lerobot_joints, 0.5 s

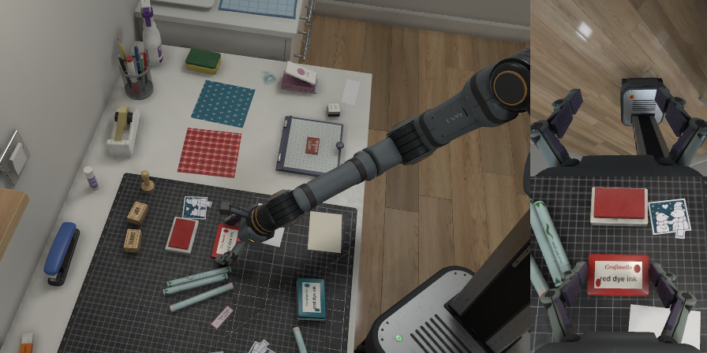R joints 8 25 78 0 -61 -132, 548 -478 17, 41 -41 -82, -71 -70 0, 92. L joints 21 0 78 0 -99 0, 532 216 38, 0 0 -100, 0 -100 0, 106. Torso joints 749. Camera 871 55 1192, -36 -44 -82, -81 59 4
{"right_j1.pos": 7.5, "right_j2.pos": 25.4, "right_j3.pos": 78.4, "right_j4.pos": 0.1, "right_j5.pos": -61.0, "right_j6.pos": -132.5, "right_grip.pos": 87, "left_j1.pos": 21.5, "left_j2.pos": 0.0, "left_j3.pos": 77.8, "left_j4.pos": -0.1, "left_j5.pos": -99.2, "left_j6.pos": 0.0, "left_grip.pos": 100, "t1.pos": 749.2}

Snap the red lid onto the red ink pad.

{"right_j1.pos": 7.6, "right_j2.pos": 25.5, "right_j3.pos": 78.8, "right_j4.pos": 0.4, "right_j5.pos": -61.6, "right_j6.pos": -132.6, "right_grip.pos": 77, "left_j1.pos": 21.5, "left_j2.pos": 0.0, "left_j3.pos": 77.8, "left_j4.pos": -0.1, "left_j5.pos": -99.2, "left_j6.pos": 0.0, "left_grip.pos": 100, "t1.pos": 749.2}
